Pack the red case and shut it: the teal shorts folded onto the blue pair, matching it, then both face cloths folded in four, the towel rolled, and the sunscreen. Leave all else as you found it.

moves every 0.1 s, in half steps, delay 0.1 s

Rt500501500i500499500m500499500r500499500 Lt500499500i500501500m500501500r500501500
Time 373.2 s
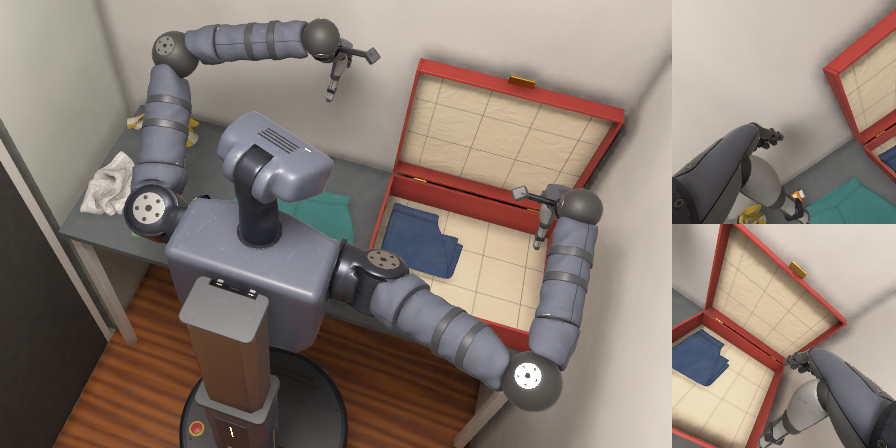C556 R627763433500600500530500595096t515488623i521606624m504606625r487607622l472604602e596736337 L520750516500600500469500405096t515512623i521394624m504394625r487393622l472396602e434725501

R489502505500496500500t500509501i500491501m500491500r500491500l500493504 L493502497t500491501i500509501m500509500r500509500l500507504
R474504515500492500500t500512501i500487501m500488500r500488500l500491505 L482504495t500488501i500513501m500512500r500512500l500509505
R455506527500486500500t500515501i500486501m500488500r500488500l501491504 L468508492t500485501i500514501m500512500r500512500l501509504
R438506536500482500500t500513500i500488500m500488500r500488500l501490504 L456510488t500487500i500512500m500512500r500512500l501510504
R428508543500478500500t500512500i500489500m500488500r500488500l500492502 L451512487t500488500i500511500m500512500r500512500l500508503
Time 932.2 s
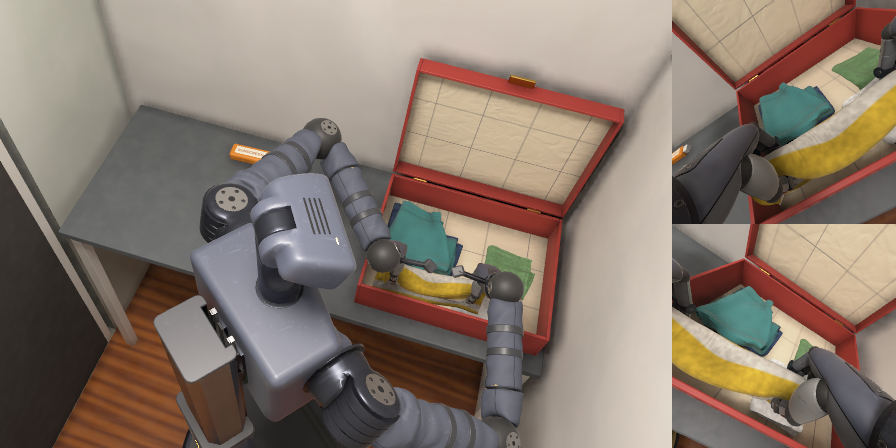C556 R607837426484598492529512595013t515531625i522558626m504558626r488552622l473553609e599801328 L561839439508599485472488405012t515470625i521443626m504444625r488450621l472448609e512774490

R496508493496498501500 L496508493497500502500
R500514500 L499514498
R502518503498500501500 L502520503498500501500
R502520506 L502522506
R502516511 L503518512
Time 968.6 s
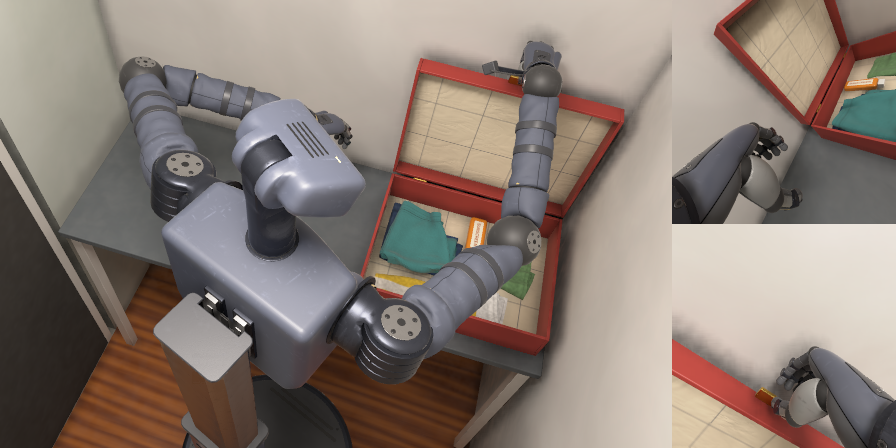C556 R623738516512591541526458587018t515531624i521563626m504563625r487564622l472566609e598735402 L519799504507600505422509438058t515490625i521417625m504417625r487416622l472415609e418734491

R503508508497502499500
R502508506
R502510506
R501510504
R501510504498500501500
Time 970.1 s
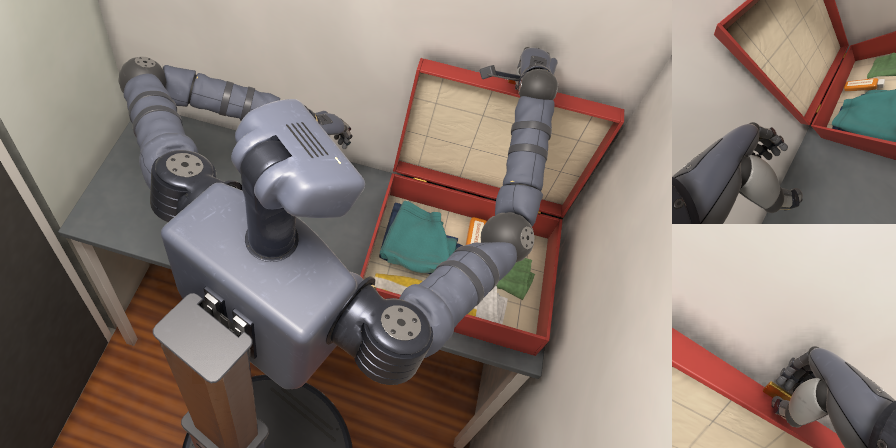C556 R624745518512592538527460588017t515532624i521563626m504563625r487564622l472566609e596736404 L519799504507600505422509438058t515490625i521417625m504417625r487416622l472415609e418734491

hold
Rt500497501
R500504500496500501500
R499504498492500503500t500496501
R498504494489500502500
R497504492488498503500
R497504492486498504500t499494501
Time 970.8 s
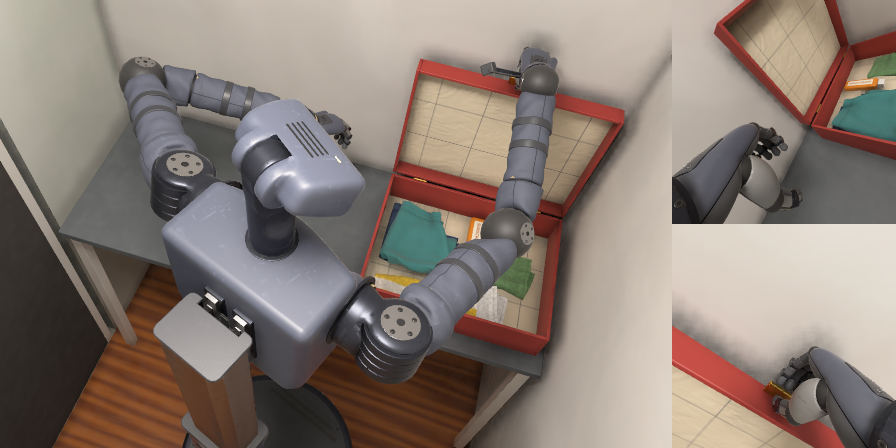C556 R623745516510594532527467590016t515533624i521563626m504563625r487564622l472566609e596733406 L519799504507600505422509438058t515490625i521417625m504417625r487416622l472415609e418734491

R499504491486500504500
R497506492486500504500t499493501
R498506494488500503500
R499506496489500502500
R501506497494500502500
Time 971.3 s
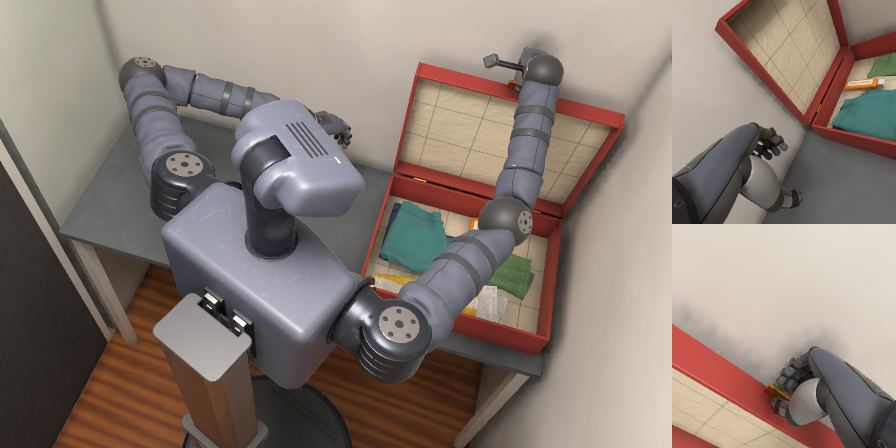C556 R622745514506598521527478594018t514531624i521563626m504563625r487564622l472566609e593728408 L519799504507600505422509438058t515490625i521417625m504417625r487416622l472415609e418734491

Rt500494502
R502506499
hold
Rt501495501
Rt501500500i500494500m500495500r500494500l500494500
Rt501501500
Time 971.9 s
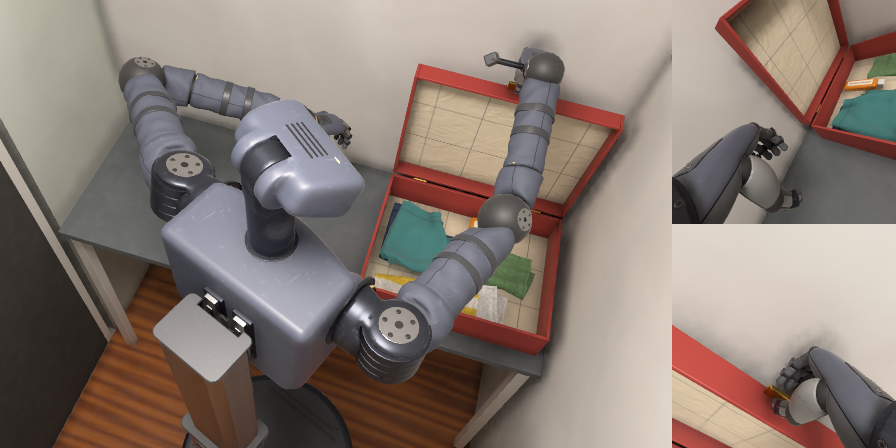C556 R622745514506598520527479594019t514530625i521563626m504563625r487564622l472566609e593727409 L519799504507600505422509438058t515490625i521417625m504417625r487416622l472415609e418734491

Ri500494500m500495500r500494500l500494500
Ri500493500m500495500r500494500l500494500
Rt500499500i500494500m500495500r500494500l500494500
Rt500498500i500494499m500495500r500494500l500495500
Ri500497499m500495500r500499499
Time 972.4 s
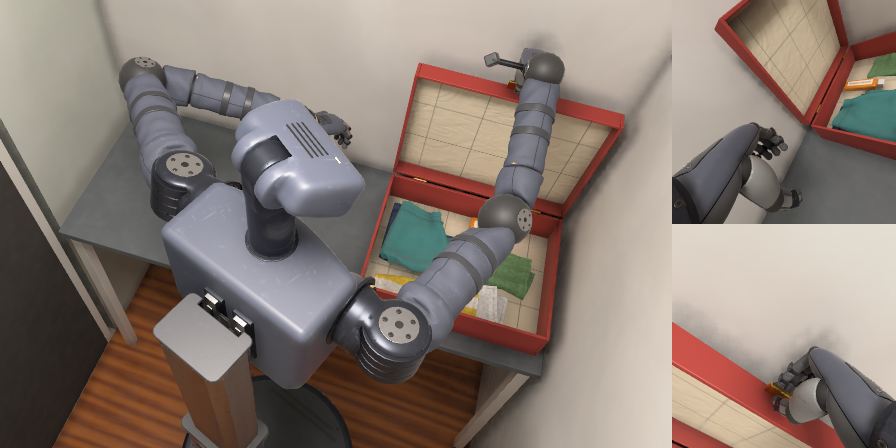C556 R622745514506598520527479594007t515532624i521554626m504555625r487555622l472555610e593727409 L519799504507600505422509438058t515490625i521417625m504417625r487416622l472415609e418734491

Rt501509498i500494498m500499499r500497499l500495500
Rt502518495i499490496m500498498r501496498
Rt502524492i499487495m501496497
Rt502522492i498487494r501495498
Rt502522492i498485494m500494497
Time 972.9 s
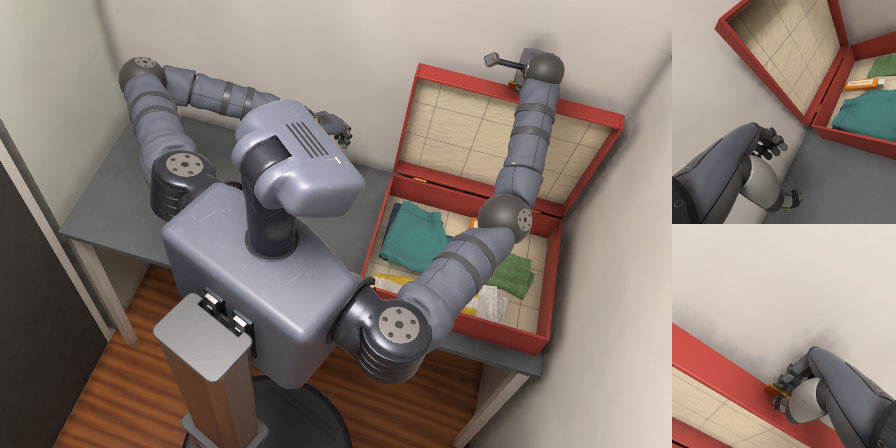C556 R622745514506598520527479594003t515535624i521552626m505553625r487553622l472550610e593728409 L519799504507600505422509438058t515490625i521417625m504417625r487416622l472415609e418734491

Rm500494497
hold
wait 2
R498504489503500501500
R495504477506502498500
R489504462508502497500e542544448
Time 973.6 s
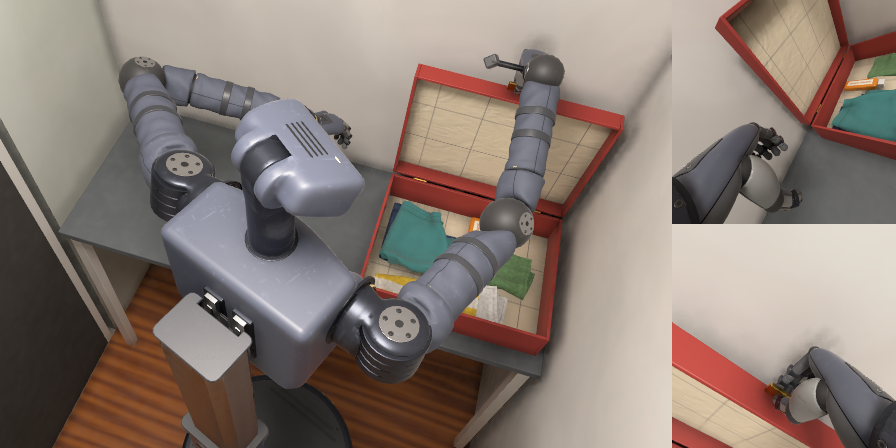C556 R622745512507597522528477593003t515535624i521552626m504553625r487553622l472550610e596731405 L519799504507600505422509438058t515490625i521417625m504417625r487416622l472415609e418734491

R486504449512500497500
R485506445513500498500
R485508445513500498500
R484510446512500497500
R484512446512500497500
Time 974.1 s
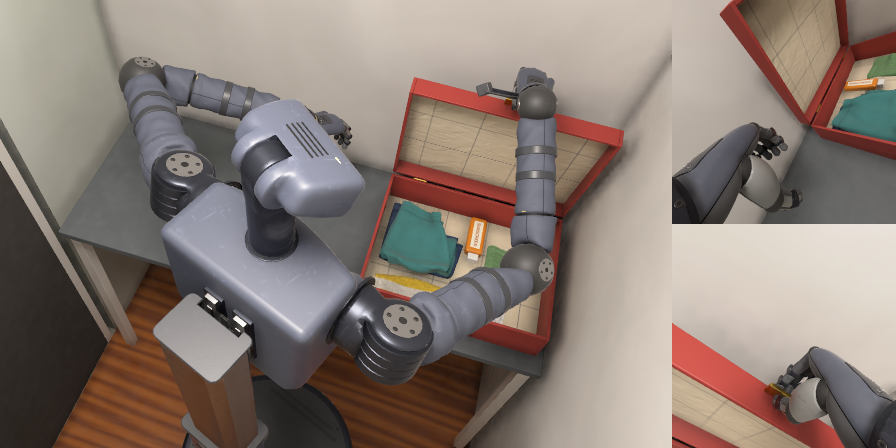C556 R618745498510594534527465590003t515535624i521552626m504553625r487553622l472549610e607744388 L519799504507600505422509438058t515490625i521417625m504417625r487416622l472415609e418734491

R484514446512500497500
R484514446512500497500
R485516448513500498500
R486518449515500497500
R486520449514500496500m500496498
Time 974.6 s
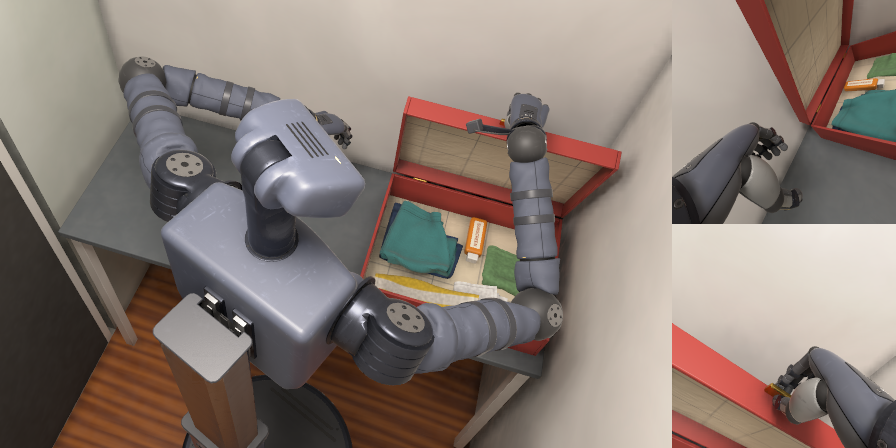C556 R614748484513588546525452584003t515534624i521552626m504553625r487553622l472549610e611755371 L519799504507600505422509438058t515490625i521417625m504417625r487416622l472415609e418734491

R485522448512500497500
R486522449512500497500e504526433
R485524452512500497500
R485526452512500497500
R484528451513500498500
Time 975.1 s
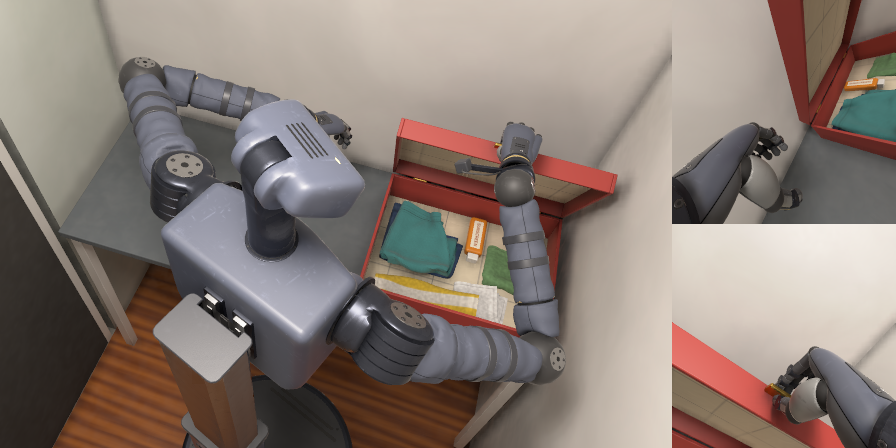C556 R610752470517581556523441578003t515534624i521552626m504553625r487553622l472549610e611763353 L519799504507600505422509438058t515490625i521417625m504417625r487416622l472415609e418734491

R485528452513500498500
R486530454512500497500
R486532454514500496500
R486532454514500496500
R486534457512500497500
